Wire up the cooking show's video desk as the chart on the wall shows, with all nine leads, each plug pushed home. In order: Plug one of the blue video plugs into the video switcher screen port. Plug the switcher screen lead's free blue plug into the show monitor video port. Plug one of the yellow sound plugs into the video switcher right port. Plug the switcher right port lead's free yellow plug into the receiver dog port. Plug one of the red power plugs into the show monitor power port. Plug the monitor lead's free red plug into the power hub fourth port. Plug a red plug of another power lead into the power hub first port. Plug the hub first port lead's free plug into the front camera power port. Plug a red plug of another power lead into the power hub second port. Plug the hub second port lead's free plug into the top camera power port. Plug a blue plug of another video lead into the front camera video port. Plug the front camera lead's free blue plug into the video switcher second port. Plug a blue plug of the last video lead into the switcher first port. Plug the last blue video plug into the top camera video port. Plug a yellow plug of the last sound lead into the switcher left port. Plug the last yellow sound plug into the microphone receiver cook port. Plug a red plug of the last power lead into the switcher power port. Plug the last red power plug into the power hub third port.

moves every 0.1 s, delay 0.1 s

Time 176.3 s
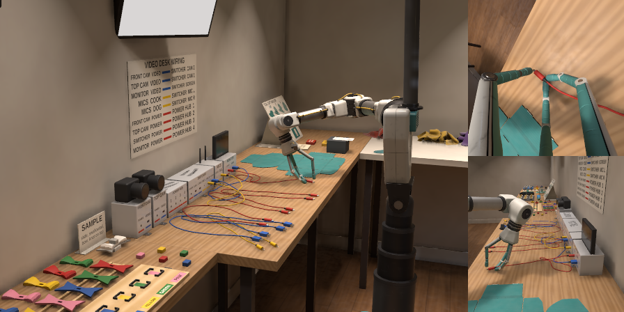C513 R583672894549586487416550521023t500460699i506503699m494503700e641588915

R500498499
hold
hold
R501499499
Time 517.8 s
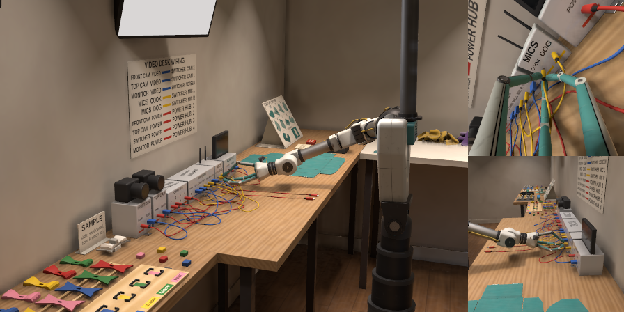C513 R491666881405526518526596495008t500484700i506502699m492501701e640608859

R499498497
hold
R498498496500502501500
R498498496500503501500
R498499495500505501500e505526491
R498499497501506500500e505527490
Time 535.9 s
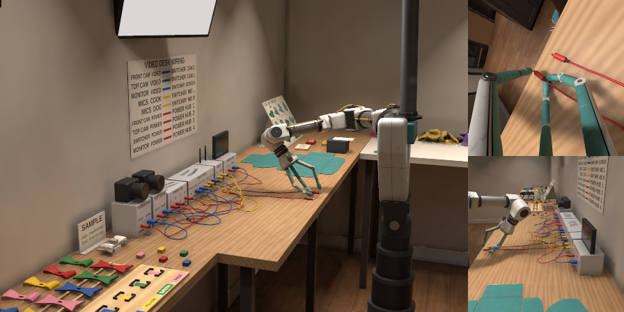C513 R583671844559577474430564530023t500460699i506503700m494503700e630594860

hold
Rt500505501
Rt500506501
Rt500507500
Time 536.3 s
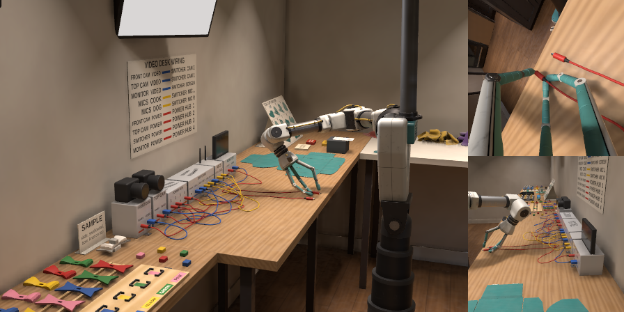C513 R583672844559577474429564530020t500465701i506503700m494503700e630594860

Rt500508500
Rt500508500
Rt500508500
Rt500508499
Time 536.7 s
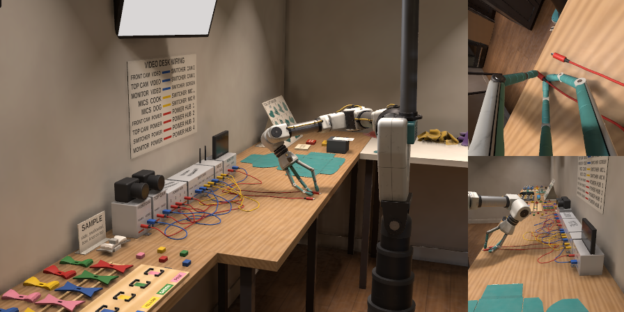C513 R583672844559577474429564530013t500475701i506503700m494503700e630594860

Rt500508499
Rt500509499
Rt500509498i500499499
Rt500509498i500498499m502498499
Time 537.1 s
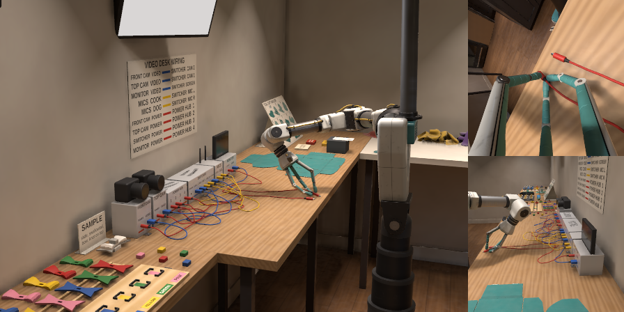C513 R583672844559577474429564530008t500483700i506504700m494504700e630594860

Rt500507498i499496498m502496498
Ri498494498m503494498
R500497498i497493498m503491497
R499489498501498500500e498493500
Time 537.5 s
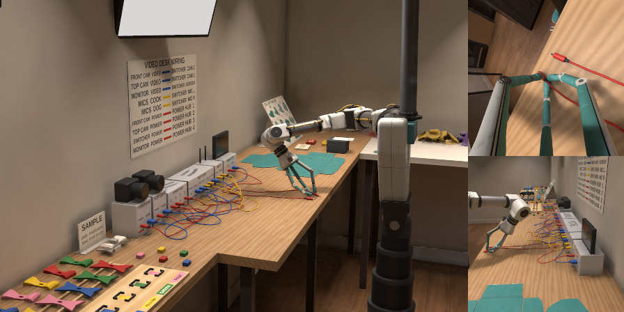C513 R583672844559577474429564530007t500486700i507504699m494505700e630594860

R496478496501493502500e496482501
R486465491502479506500e485467499
R474456484502464510500e476455496
R463458479502451511500e463448490
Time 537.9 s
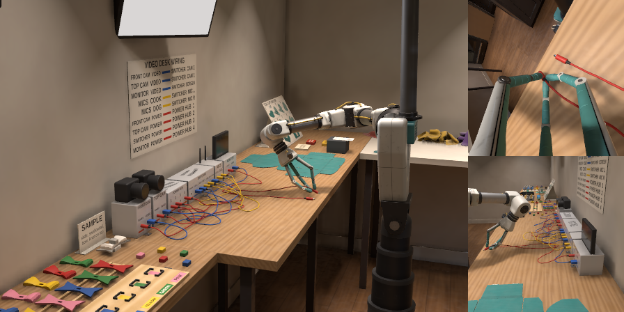C513 R582667844559578480426562525007t500485700i506503699m494503699e629589860

R456466475501445510500e456444485
R450476474499442507500e451448478
R445482473499441505500e450460475
R441488471499441502500e451476474
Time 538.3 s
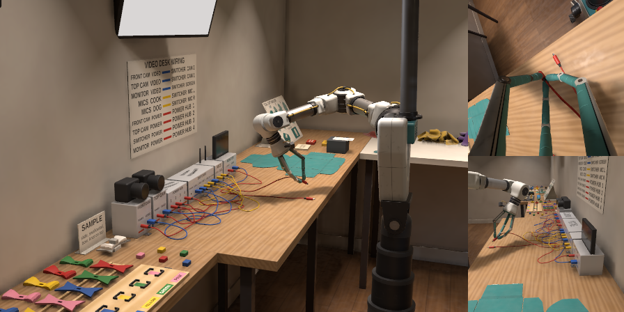C513 R567655839551585513418553479007t500485700i506502699m493503699e615571856

R438491470500441500500e452487473
R435494468502441499500e455493473
R433496468504441498500e458497473
R432498468506441498500e462497473
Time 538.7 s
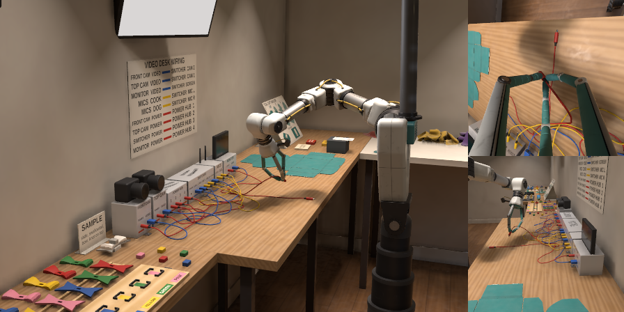C513 R546652832532585541448552433007t500485700i506502699m493503699e599564846

R432500469508441498500
R432502471511441500500
R432504473513442502500e483510489
R433507476515442504500e490512495
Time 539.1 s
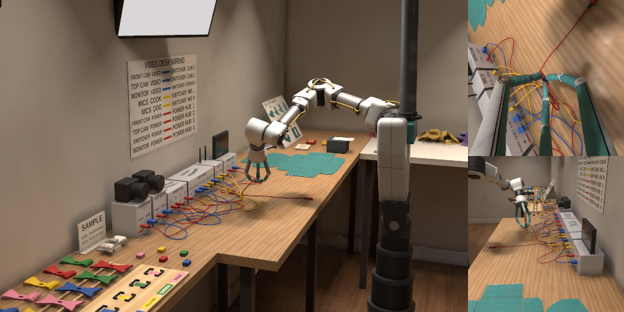C513 R522652823500581559500559419007t500485700i506502699m493503699e587563838

R434510479516443507500e498518502
R435514482517444512500e511536516
R437519487517446516500e521554525
R442525493516451519500e531568530
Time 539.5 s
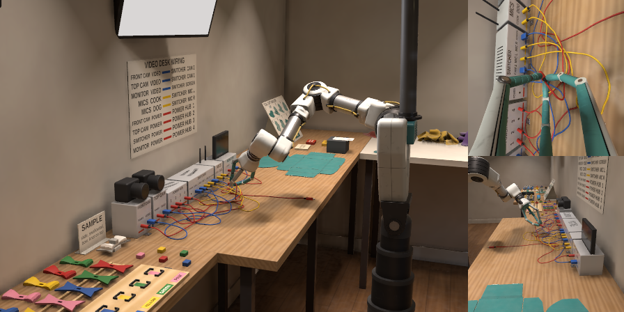C513 R496655816457569558541572445007t500485700i506502699m493503699e584569836

R449529498514458520500e531566525
R463529501511470517500e525558516
R476526502507481513500e519548509
R488517502e513534505
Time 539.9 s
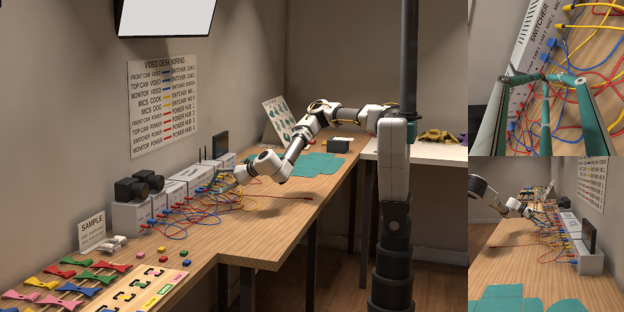C513 R476662813421549538544587479007t500485700i506502699m494503699e592588844

R495509502
hold
hold
hold
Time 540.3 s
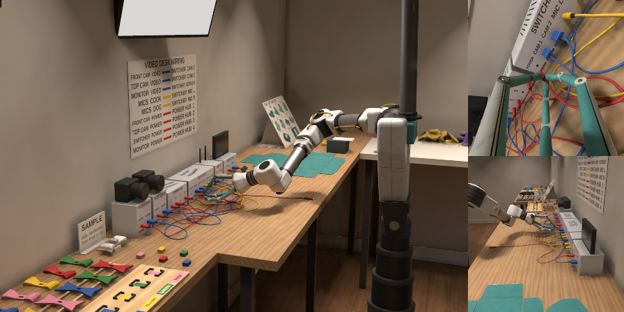C513 R472666813415543532540590485007t500485700i506502699m494503699e594597845

hold
R496499502501501502500
R493498504501503503500
R490498505501504503500
R491498504
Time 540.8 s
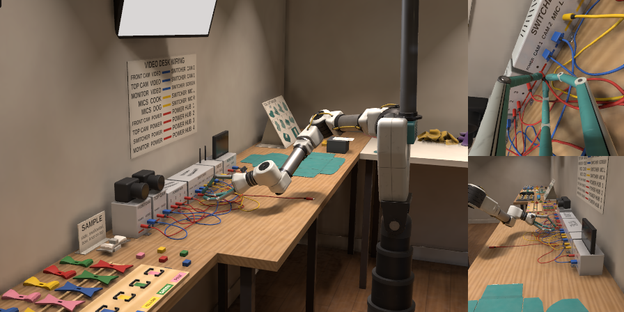C513 R471666814415541533538591485007t500485700i506502699m494503699e594598844

R494498503501503502500
R496498502
hold
hold
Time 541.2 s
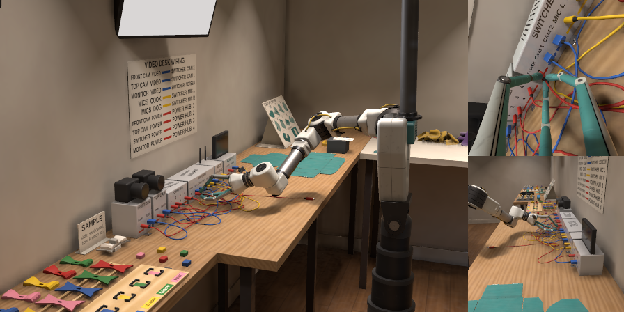C513 R469666816415539536536592484007t500485700i506502699m494503699e592599843

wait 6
R499499498
R498500498
R496501498
R496501498
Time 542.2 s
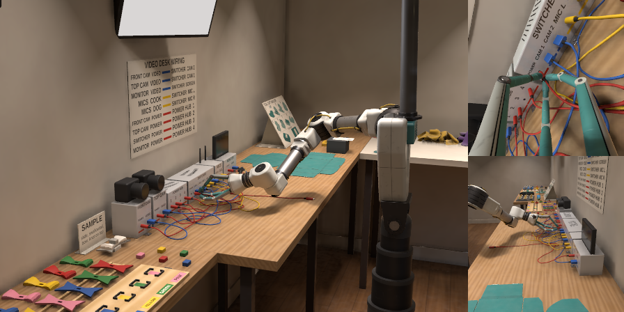C513 R468666816415539537535592484007t500485700i506502699m494503699e592599842

R496501499
R497500499
R498499500
R499498500
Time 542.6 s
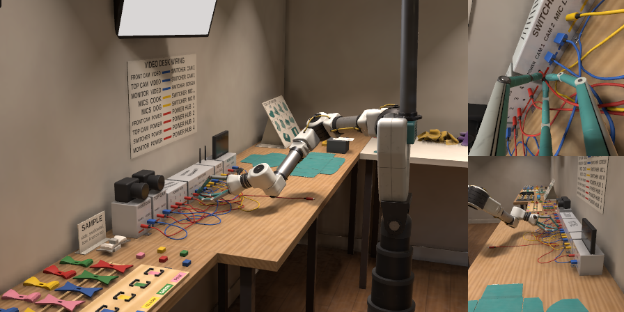C513 R466667816415539537535592484007t500485700i506502699m493503699e591600841

R499497500
R499497501
hold
R499498500i499501501m501501501
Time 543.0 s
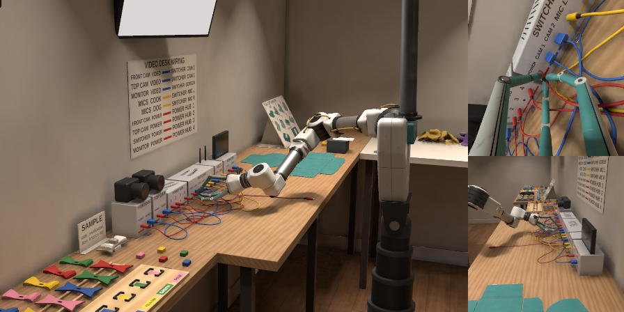C513 R466666816415539537535592484007t500485700i506502699m494503699e591600841

Ri498502501m502501501
Ri497502500m503500501
Ri496499499m504496500
Ri495495498m504492498
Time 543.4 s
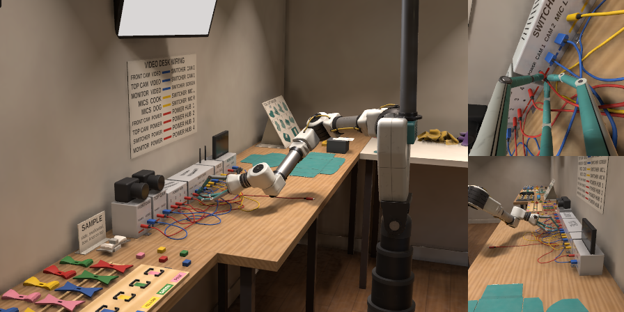C513 R466666816415539537535592484007t500488699i507506701m494507701e591599841

R499497500i494492496m504489496
R499495501i495491496m503489496
R499494502i495490496m503489497
Ri495491497m504490497
